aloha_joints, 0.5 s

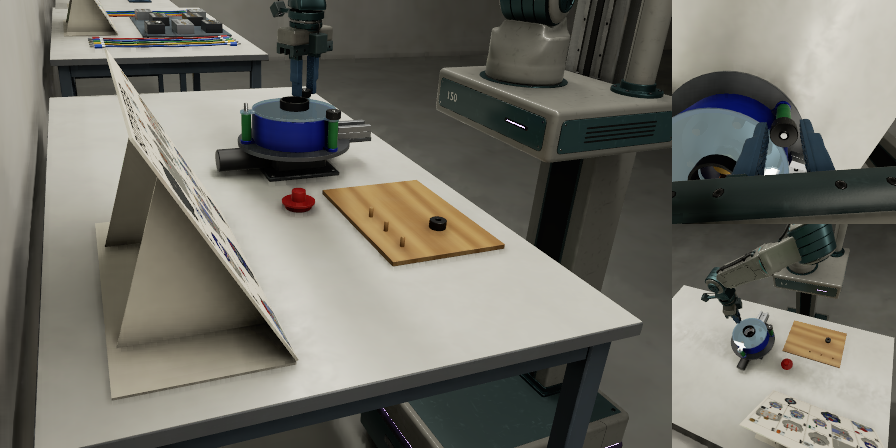R joints -24 62 -72 121 72 61 157, 430 -211 133, 0 -1 -100, -91 -41 1, 31. Torso joints 613. Base. Camera 897 981 431, -38 -82 -42, -91 40 4
[-0.414, 1.079, -1.261, 2.115, 1.263, 1.064, 2.743, 0.28, 0.613, 0.000, 0.000, 0.000]

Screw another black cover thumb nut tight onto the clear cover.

[-0.391, 1.024, -1.216, 2.108, 1.205, 1.016, 2.185, 0.37, 0.613, 0.000, 0.000, -0.001]
